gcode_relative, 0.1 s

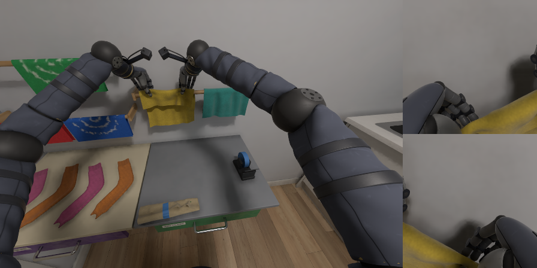R 736 87 1177, 17 26 -95, 97 14 21, 14, tips 15 33 124, 21 60 124, 4 63 125, -13 62 122, -28 60 109. L 717 226 1177, 24 -19 -95, -97 -14 -21, 16, tips 15 -31 125, 21 -60 125, 4 -64 125, -13 -63 123, -27 -59 109. Base. Head 0 39. Camera 135 0 1404, 78 0 -63, 0 -100 0

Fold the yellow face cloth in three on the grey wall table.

T1 G91 G1 X0.0 Y0.0 Z0.0 A0.0 B0.0 C0.0 S0.1
T2 G91 G1 X0.0 Y0.0 Z0.0 A0.0 B0.0 C0.0 S0.7
T2 M100 (thumb) 0.0 0.9 0.2
